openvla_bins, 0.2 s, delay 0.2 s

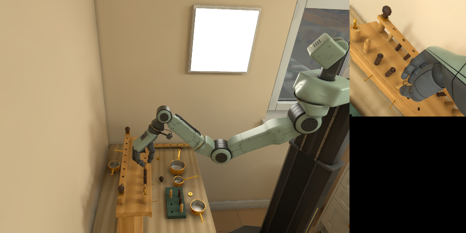R -144 221 1256, 6 84 54, -93 24 -26, 16, tips 20 39 149, 31 74 150, 8 74 150, -13 49 78. Base. Camera 1147, 5 -86 -51

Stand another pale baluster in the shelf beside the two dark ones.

128 126 127 128 128 128 2 128 130 127 128 127 128 128 128 128 128 128 128 128 128 128
